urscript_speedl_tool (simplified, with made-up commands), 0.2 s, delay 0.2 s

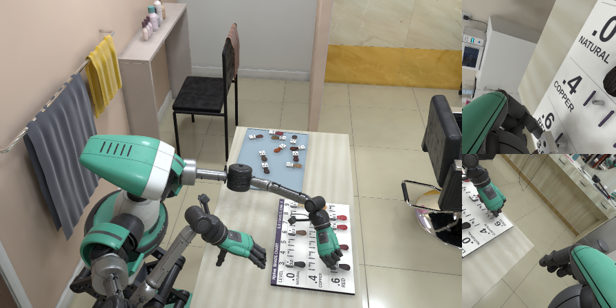R 5 1019 838, 1 100 1, 99 -1 10, 96, tips 15 -12 123, 21 106 124, 4 106 125, -13 107 122, -28 104 102. L 339 1302 1053, 49 87 -8, 17 0 99, 11, tips 15 -28 124, 15 -64 125, 7 -45 63, -10 -43 56, -22 -42 51. Base. Camera 2191, -1 61 79, 100 2 0

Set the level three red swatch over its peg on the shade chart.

right: speedl(in_tool([0.000, 0.000, 0.000, 0.00, 0.00, 0.00]), a=5)
right: rq_move(0)
right: set_thumb([0.000, 0.000, 0.000])
right: set_index([0.000, 0.000, 0.000])
right: set_middle([0.000, 0.000, 0.000])
right: set_ring([0.000, 0.000, 0.000])
right: set_little([0.000, 0.000, 0.000])
left: speedl(in_tool([0.002, 0.008, 0.011, -0.06, -0.30, -0.11]), a=5)
left: rq_move(255)
left: set_thumb([0.000, 0.000, 0.000])
left: set_index([0.000, 0.000, 0.000])
left: set_middle([0.000, 0.000, 0.000])
left: set_ring([0.000, 0.000, 0.000])
left: set_little([0.000, 0.000, 0.000])
set_base([0.000, 0.000, 0.00])
